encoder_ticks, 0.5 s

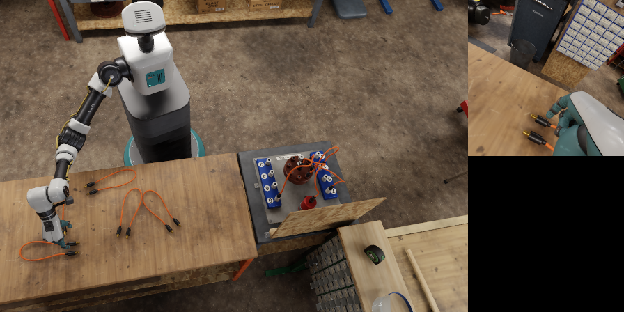R joints 42 50 72 48 -76 10, 562 -580 920, 7 18 -98, 94 -35 0, 47, tips 15 4 123, 15 89 124, 6 44 74, -10 41 66, -21 39 59. Torso joints 275. Base. Camera 1107 -261 2387, -36 28 -89, 45 89 10
2531,2615,2868,2589,1180,2157,47,15,4,123,15,89,124,6,44,74,-10,41,66,-21,39,59,275,0,0,2048

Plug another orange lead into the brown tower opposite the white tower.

2469,2618,2862,2608,1243,2152,47,15,4,123,15,89,124,6,44,74,-10,41,65,-22,39,60,275,0,0,2048
